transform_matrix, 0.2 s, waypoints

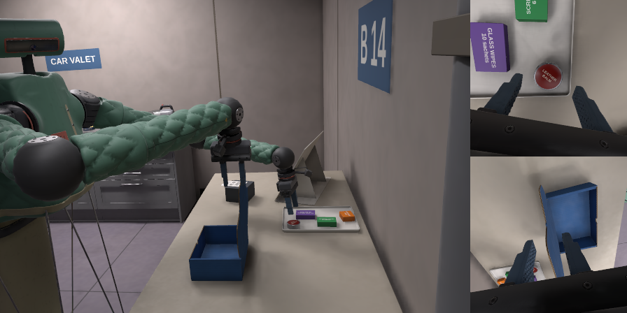R 750 -134 1137, 0 14 -99, -100 -3 0, 38. L 912 266 888, 15 -3 -99, -23 -97 0, 72. Base. Camera 937 -1210 1497, -16 95 -25, 99 15 -7
right matrix: 0.027 -1.000 0.000 0.750 -0.990 -0.027 0.139 -0.134 -0.139 -0.004 -0.990 1.137; gripper: 0.038
left matrix: 0.962 -0.227 0.150 0.912 -0.225 -0.974 -0.031 0.266 0.153 -0.004 -0.988 0.888; gripper: 0.072
base: 0.000 0.000 0.000

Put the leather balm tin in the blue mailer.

right matrix: 0.027 -1.000 0.000 0.750 -0.990 -0.027 0.138 -0.134 -0.138 -0.003 -0.990 1.137
left matrix: 0.962 -0.227 0.150 0.912 -0.225 -0.974 -0.030 0.265 0.152 -0.005 -0.988 0.873
